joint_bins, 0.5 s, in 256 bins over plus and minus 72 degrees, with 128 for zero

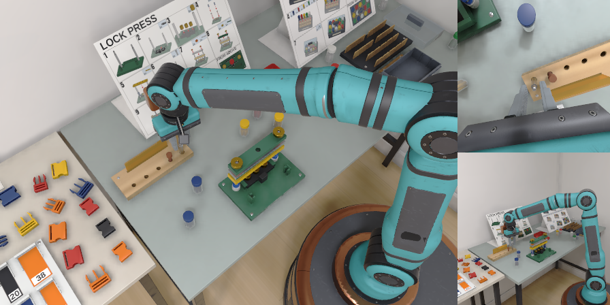R joints -6 7 104 0 69 36, 703 71 68, 0 0 -100, 49 87 0, 25. Camera 304 525 949, 26 -47 -84, -88 -48 0

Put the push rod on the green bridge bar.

128 128 129 128 127 128 58
